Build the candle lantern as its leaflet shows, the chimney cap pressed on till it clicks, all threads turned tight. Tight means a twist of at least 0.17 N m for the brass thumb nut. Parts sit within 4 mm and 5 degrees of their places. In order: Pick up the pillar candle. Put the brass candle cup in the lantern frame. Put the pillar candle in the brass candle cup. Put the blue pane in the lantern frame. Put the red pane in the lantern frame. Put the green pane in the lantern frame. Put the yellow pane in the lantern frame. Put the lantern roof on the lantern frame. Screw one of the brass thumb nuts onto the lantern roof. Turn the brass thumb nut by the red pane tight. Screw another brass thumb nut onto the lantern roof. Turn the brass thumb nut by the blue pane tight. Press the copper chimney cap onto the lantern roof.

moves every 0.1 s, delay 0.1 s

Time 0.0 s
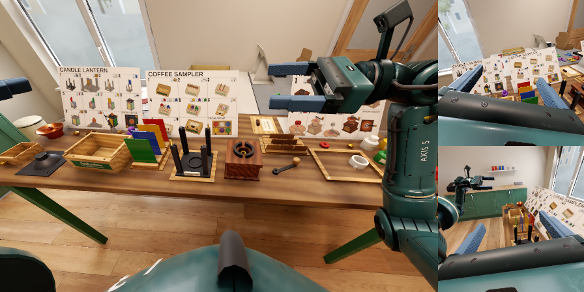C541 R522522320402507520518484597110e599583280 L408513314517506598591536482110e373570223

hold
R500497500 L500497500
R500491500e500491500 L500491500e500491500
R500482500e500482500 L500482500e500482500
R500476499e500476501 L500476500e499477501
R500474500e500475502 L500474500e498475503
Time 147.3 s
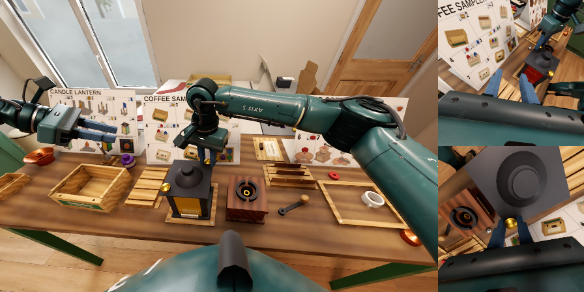C541 R491586329500600500411500546023e563537308 L427560334576555534541501409036e366538243

R500499500500556500500
R500499500500555500500
R500499500499555500500
R500499500499555500500
R500499500499555500500
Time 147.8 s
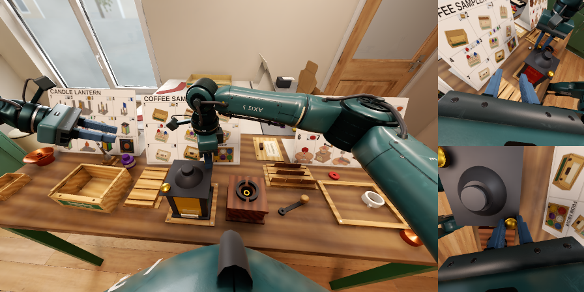C541 R491586329500600500492500600023e563536308 L427560334576555534541501409036e366538243

R500499500500555500500
R500499500499556500500
R500499500499556500500
R500499500499555500500
R500499500500556500500
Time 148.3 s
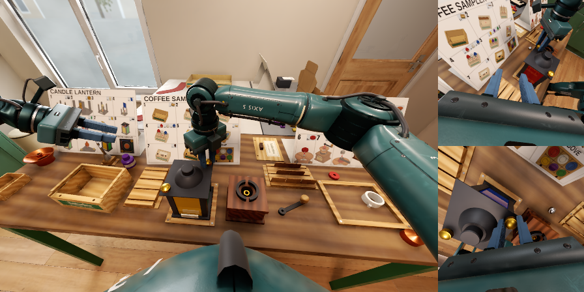C541 R491586329500600500581500559023e563535308 L427560334576555534541501409036e366538243

R500499500500555500500
R500499500499555500500
R500499500499555500500
R500499500500555500500
R500499500500555500500
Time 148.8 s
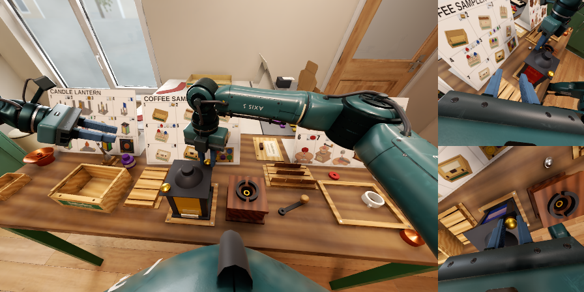C541 R491586329500600499593500462023e563534308 L427560334576555534541501409036e366538243

R500499500500555500500
R500499500500556500500
R500499500499552500500
R500499500499533500500
R500499500500512500500
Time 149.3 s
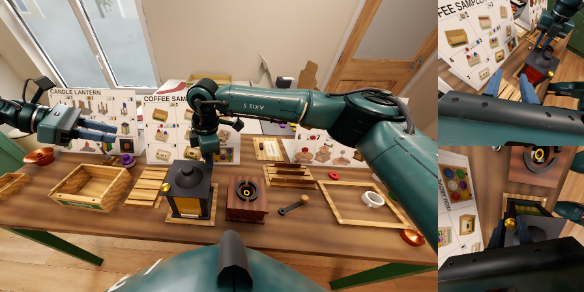C541 R491586329499600500518500402023e564533308 L427560334576555534541501409036e366538243

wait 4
R500498500
hold
hold
R500498500500500500510
R500498500500500500508
hold
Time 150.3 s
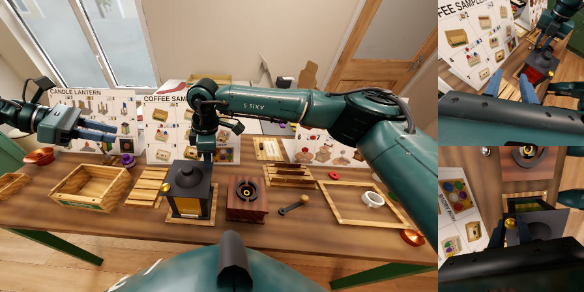C541 R491586329499600500508500400025e564533308 L427560334576555534541501409036e366538243

hold
R500500500500488500500
R500500499500466500500
R500501499500451500500
R500501500500446500500
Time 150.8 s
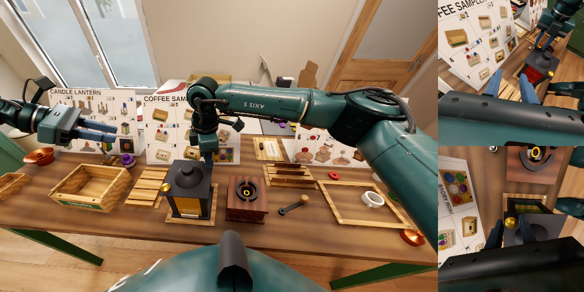C541 R491586329499600500530500405031e564533308 L427560334576555534541501409036e366538243

R500500501500445500500
R500500500501445500500
R500500500501445500500
R500500500500444500500
R500500500500444500500
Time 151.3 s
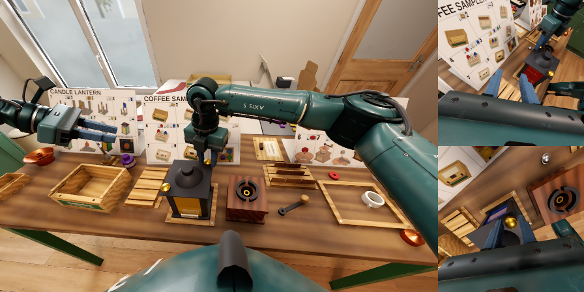C541 R491586329499600500597500474031e563534308 L427560334576555534541501409036e366538243

R500500500500445500500
R500500500501445500500
R500500500501445500500
R500500500500445500500
R500500500500445500500
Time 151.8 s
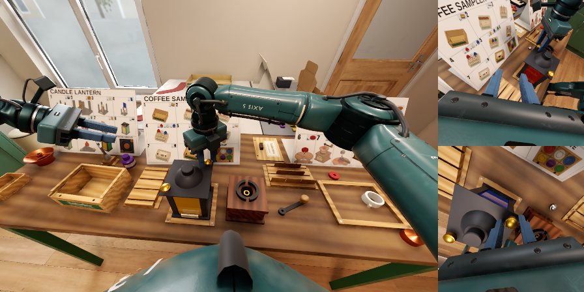C541 R491586329500600500573500569031e563535308 L427560334576555534541501409036e366538243

R500500500500445500500
R500500500500445500500
R500500500500445500500
R500500500500445501500
R500500500500445501500
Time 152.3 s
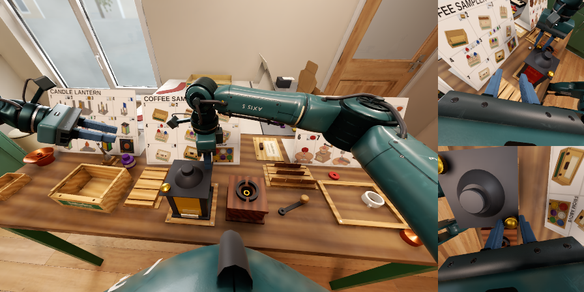C541 R491586329500600500480501598031e563536308 L427560334576555534541501409036e366538243

R500500500500444500500
R500500500501445500500
R499500500500445500500
R500500500500445500500
R500500500500445500500
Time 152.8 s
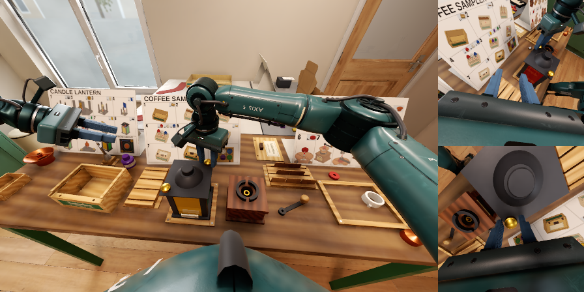C541 R491586329500600500406500535031e563537308 L427560334576555534541501409036e366538243

R500500500500445500500
R500500500500445500500
R500500500500444500500
R500500500500444500500
R500500500500457500500
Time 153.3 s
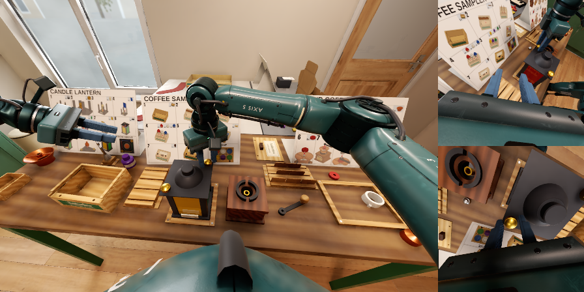C541 R491586329500600500421500439031e563537308 L427560334576555534541501409036e366538243

R500501500500479500500
hold
hold
hold
R500500500500500500468
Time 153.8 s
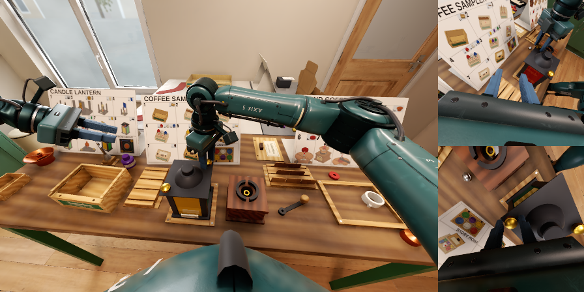C541 R491586329500600499451499413031e563537308 L427560334576555534541501409036e366538243

hold
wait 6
R500501500
hold
hold
R500501500500523500500
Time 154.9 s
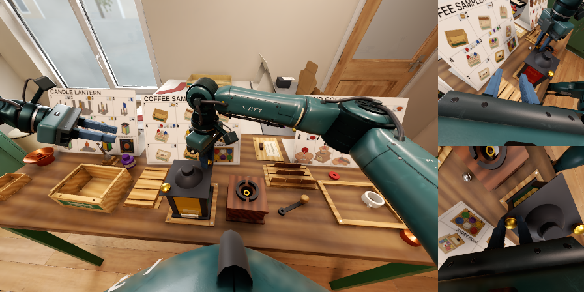C541 R491586329500600499451499413023e563537308 L427560334576555534541501409036e366538243

R500501500500545500500
R500501500500555500500
R500501500500555500500
R500501499500555500500
R500501499500555500500
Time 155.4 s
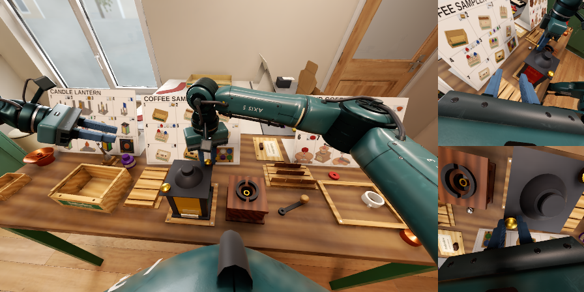C541 R491586329500600500403500477023e563537308 L427560334576555534541501409036e366538243

R500501499500556500500
R500501499499556500500
R500501499499555500500
R500501499499554500500
R500501499499555500500
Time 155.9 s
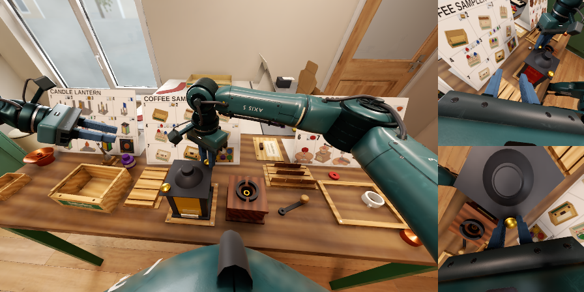C541 R491586329500600500429500571023e563537308 L427560334576555534541501409036e366538243

R500501499499556500500
R500501500499556500500
R500500500499555500500
R500500500499555500500
R500500500499555500500
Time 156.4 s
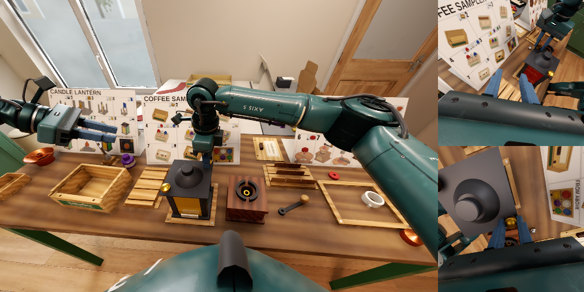C541 R491586329500600500523500597023e563536308 L427560334576555534541501409036e366538243

R500500500499555500500
R499500500499556500500
R500500500499556500500
R500500500499555500500
R500500500499555500500
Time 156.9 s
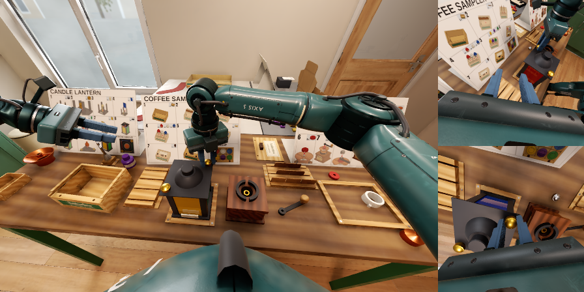C541 R491586329500600500595500532023e563535308 L427560334576555534541501409036e366538243

R500500500500556500500
R500500500500555500500
R500500500500555500500
R500500500499555500500
R500500500499556500500
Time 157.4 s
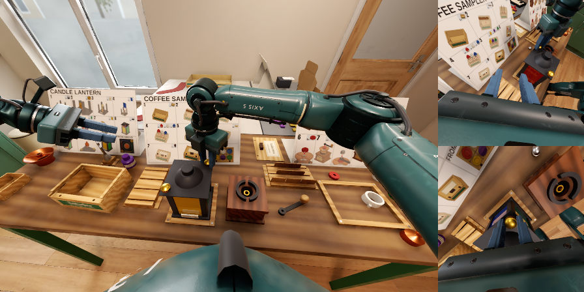C541 R491586329500600500577500436023e563534308 L427560334576555534541501409036e366538243

R500500500500556500500
R500500500500552500500
R500500500500533500500
R500500500500512500500
hold
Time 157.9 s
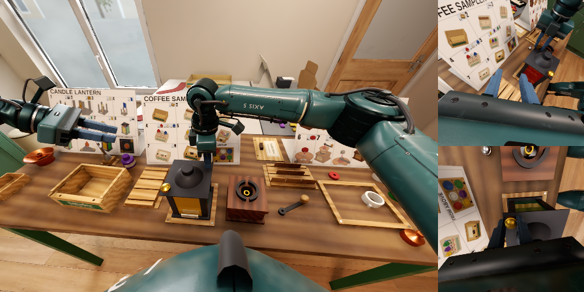C541 R491586329499600500508500400023e564533308 L427560334576555534541501409036e366538243

hold
R500500500500500500510
R500500500500500500509
hold
hold
R500500500500496500500
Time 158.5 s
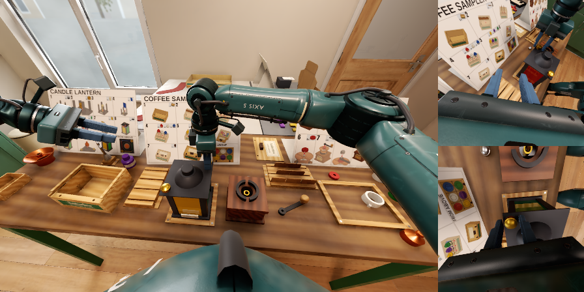C541 R491586329499600500508500400032e563533308 L427560334576555534541501409036e366538243

R500500500500478500500
R500500500500457500500
R500500500500447500500
R500500500500445500500
R500500500500444500500
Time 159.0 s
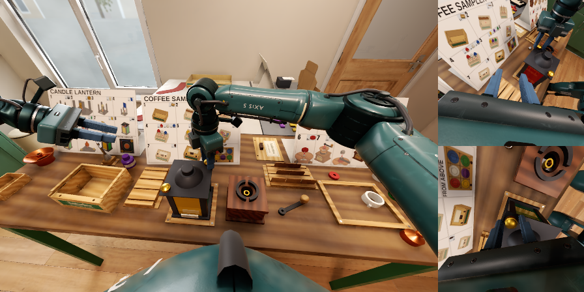C541 R491586329499600499556500417032e563534308 L427560334576555534541501409036e366538243

R500500500501444500500
R500500500501445500500
R500500500500445500500
R500500500500445500500
R500500500500444500500
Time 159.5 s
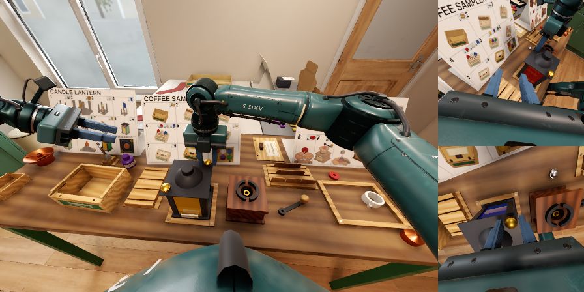C541 R491586329500600499600500504032e563535308 L427560334576555534541501409036e366538243

R500500499500444500500
R500500500500446500500
R500500500500445501500
R500500500500445501500
R500500500501445500500
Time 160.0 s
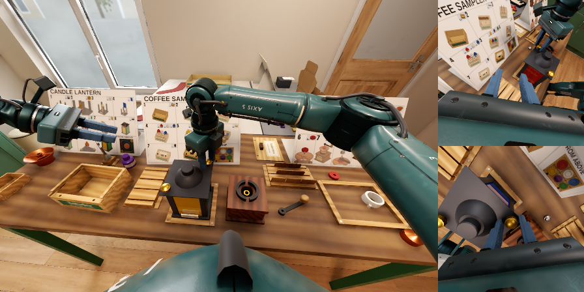C541 R491586329500600499549501587032e563536308 L427560334576555534541501409036e366538243

R500500500501445500500
R500500500500445500500
R501500500500444500500
R500500500500445500500
R500500500500445500500
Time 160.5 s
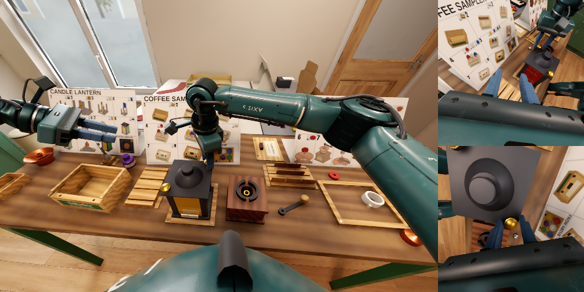C541 R491586329500600500451500587032e563536308 L427560334576555534541501409036e366538243

R500500500500445500500
R500500500500445500500
R500500500500445500500
R499500500500445500500
R500500500500445500500
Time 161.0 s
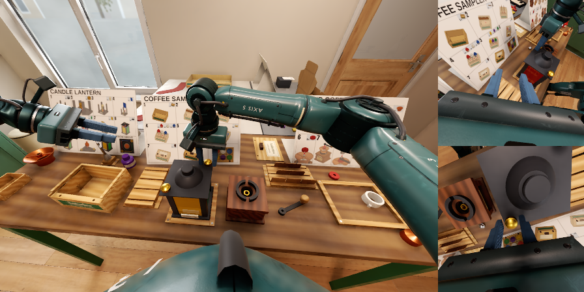C541 R491586329500600500400500505032e563537308 L427560334576555534541501409036e366538243

R500500500500444500500
R500500500500445501500
R500501500500449501500
R500501500500467500500
hold
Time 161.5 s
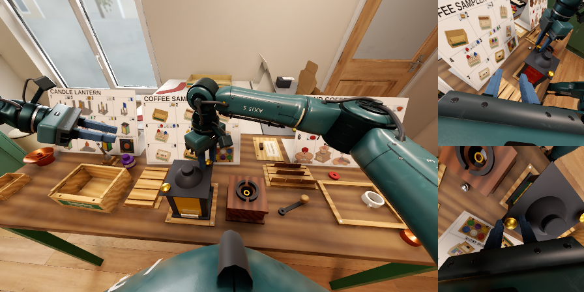C541 R491586329499600499441499419032e563538308 L427560334576555534541501409036e366538243

R500500500501498500500
hold
R500500500500500500468
hold
hold
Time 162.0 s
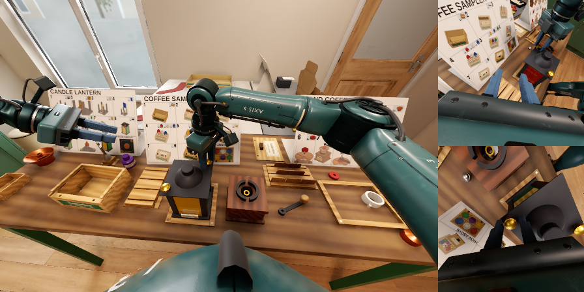C541 R491586329499600500451500413029e563538308 L427560334576555534541501409036e366538243

hold
R500500500
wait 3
R500500500500522500500
R500500500500544500500
R500500500500553500500
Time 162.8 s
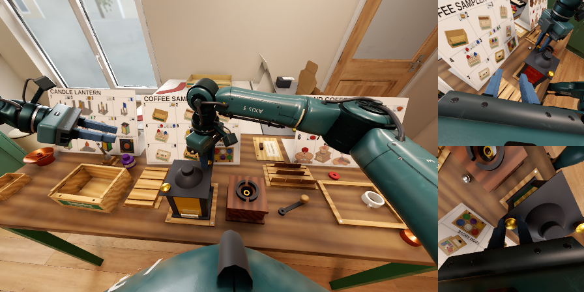C541 R491586329499600500441500420023e563538308 L427560334576555534541501409036e366538243

R500500500500554500500
R500500500499554500500
R500500500499554500500
R500500500499553500500
R500500500500553500500
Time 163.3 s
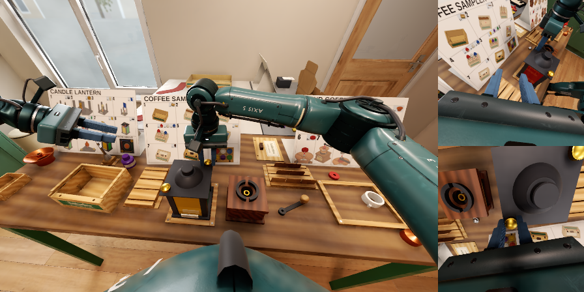C541 R491586329500600500400500505023e563537308 L427560334576555534541501409036e366538243

R500500500500554500500
R500500500500554500500
R500500500500554500500
R500500500499553500500
R500500500499553500500
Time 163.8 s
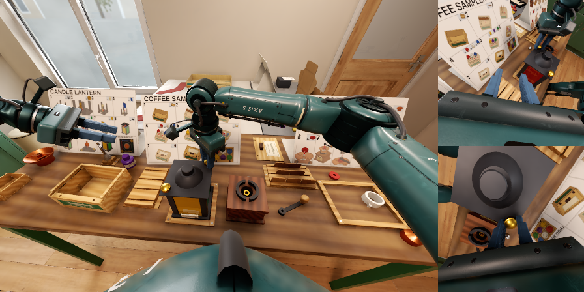C541 R491586329500600500449500586023e563537308 L427560334576555534541501409036e366538243

R500500500500554500500
R500500500500553500500
R500500500499553500500
R500500500499554500500
R500500500499554500500
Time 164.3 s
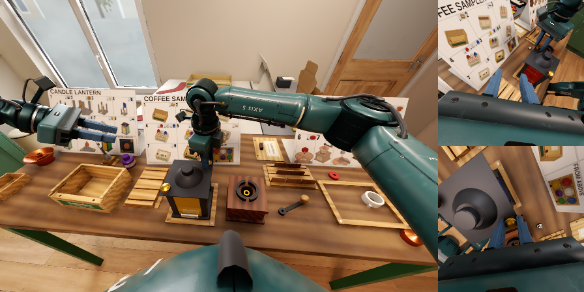C541 R491586329500600500542500591023e563536308 L427560334576555534541501409036e366538243

R500500500499554500500
R500500500499553500500
R500500500500553500500
R500500500500551500500
R500500500500533500500
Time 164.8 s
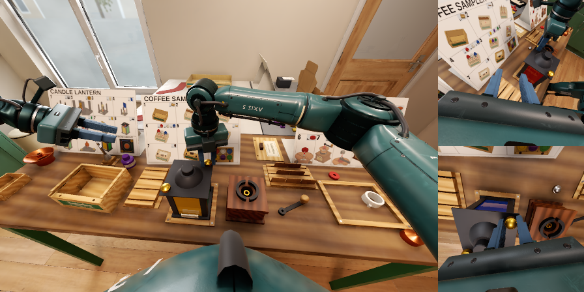C541 R491587329500600500599500516023e563535308 L427560334576555534541501409036e366538243

R500500500500513500500
hold
hold
R500500500500501500513
hold
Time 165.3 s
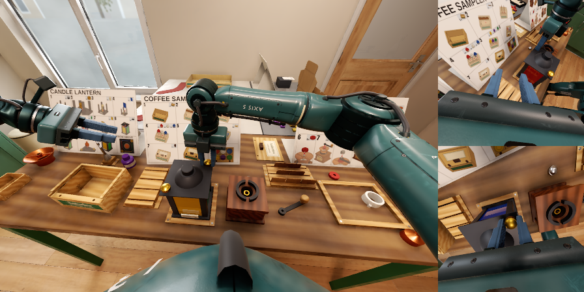C541 R491587329500600500599500487023e563535308 L427560334576555534541501409036e366538243

hold
hold
R500497500
R502485499
R504472498
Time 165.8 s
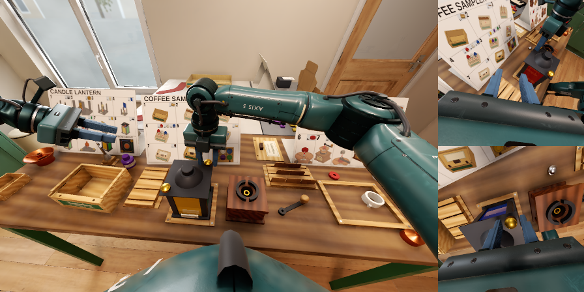C541 R491585329500600500599500487036e563535308 L427560334576555534541501409036e366538243

R509470497502500500500
R515474496503500500500
R522481494504500499500
R528487492505500499526
R534493490506500499500
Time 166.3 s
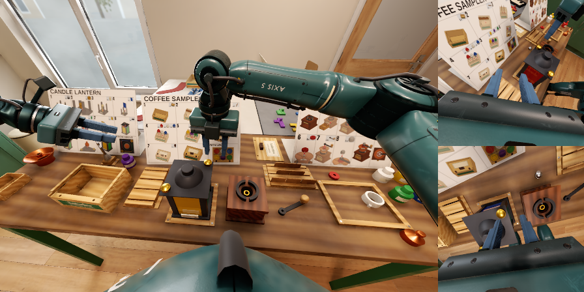C541 R499572326500600505599500487036e570528306 L427560334577555534541501409036e366538243

R538497489507500499500
R540499488507499499500
R541500488508499499500
R541500488508500499500
R542500488507500499500
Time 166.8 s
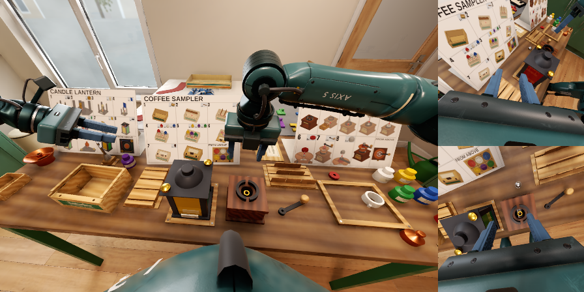C541 R520571320501598519599501488062e590526300 L427560334577554534541501409036e366538243

R541500487507500499500
R542500487508499499500
R542500487508499498500
R542500488507500498500
R541500489507500499500
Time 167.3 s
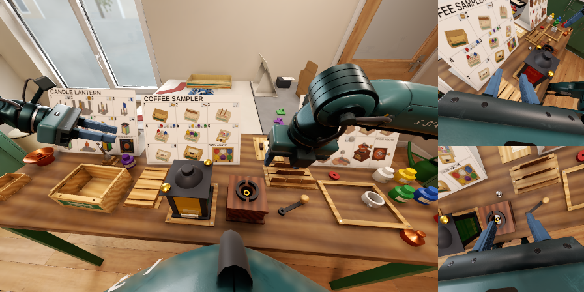C541 R542571314502594533599501489062e612528285 L427560334577554534541501409036e366538243

R541500491507500499500
R543500499508500499500
R544499507508500499500
R548499509508500498500
R550499506507499498500
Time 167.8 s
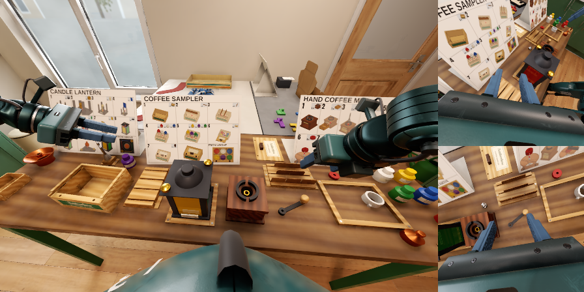C541 R565571313503589546599502489062e629534260 L427560334577554534541501409036e366538243

R553499500507499499500
R552499496508500499500
R533500496
hold
R500500501
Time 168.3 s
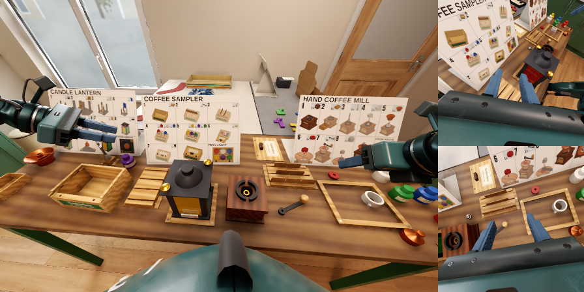C541 R587570313504583556600501490062e635539229 L427560334576555534541501409036e366538243

hold
R504500498501500500500
R521500492504500500500
R540499484506500499500e492507439
R546499476507500499500e483511428
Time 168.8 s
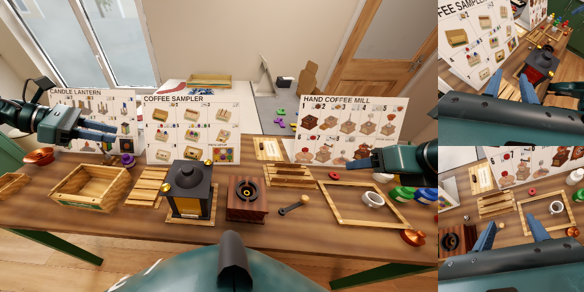C541 R593570311504581559600501490062e635539222 L427560334576555534541500409036e366538243

R543499473508499499500e476511430
R536499472508499499500e471510436
R531499471508500499500e468513446
R526499472508500499500
R524499475508500499500
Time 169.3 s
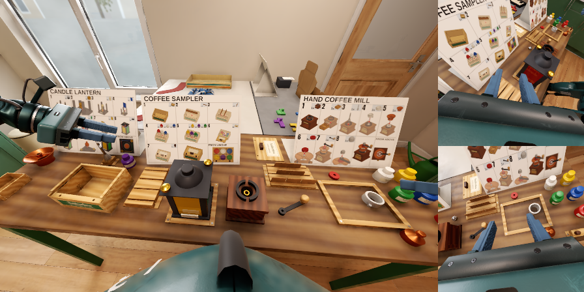C541 R613569297505571570600501491062e622544188 L427560334576555534541500409036e366538243

R528499480508499499500
R533500484507499499500
R536502487507500499500e483516489
R535505489506500499500e487517492
R530509490506500499500e490515497
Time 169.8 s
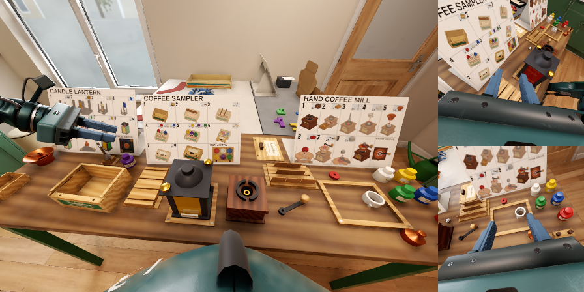C541 R629570287505561579600501492062e609553173 L427560334576554534541501409036e366539243

R526512491505500499500e492515498
R522516493504500499500
R518521495503500500500
R512525496502500500500
R508528497e496505499
